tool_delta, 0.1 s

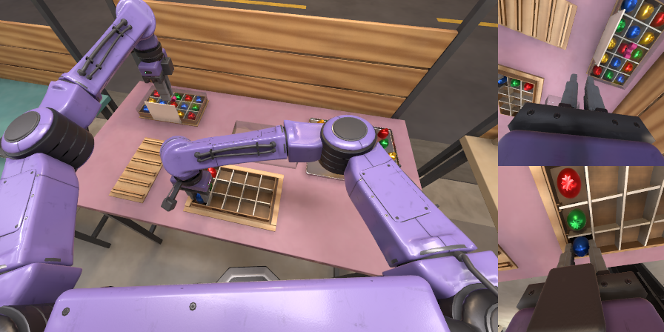R -149 575 254, 0 100 0, 98 0 -22, 30. L -264 435 544, 0 100 0, 4 0 100, 17. Base. Head -2 58. Camera 1466, 0 85 53, 100 0 0

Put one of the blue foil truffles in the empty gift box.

R500501500500500500510 L500500500 B500500500
